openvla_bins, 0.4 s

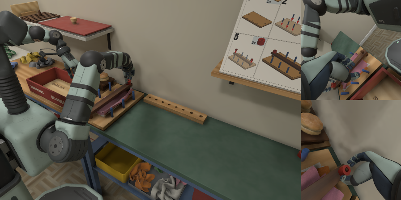R -130 -119 1191, -5 80 60, 24 -57 78, 39, tips 13 13 104, 20 65 106, 6 65 105, -8 34 52. L -378 -112 1005, -2 82 57, -83 -33 45, 20, tips 13 -22 105, 17 -56 105, 4 -55 105, -10 -56 102. Base. Camera 694, 2 -81 -58

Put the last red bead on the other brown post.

126 115 111 127 131 124 120 128 128 128 129 128 128 128 128 128 128 127 129 128 128 128 128 128 128 64 128 128 128 128 128 128 128 128 128 128 128 128 128 128 128
